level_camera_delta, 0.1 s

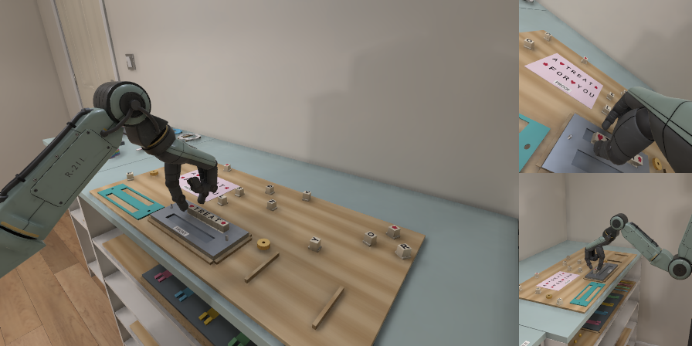R -157 305 550, -2 100 -2, 72 3 69, 13, tips 20 33 149, 21 79 150, 8 52 89, -14 48 79. Base. Camera 1220, 0 40 92, 100 1 0

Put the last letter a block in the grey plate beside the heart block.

R522487507502513501501t500500500i500501500m500500500r500500500 B500500500
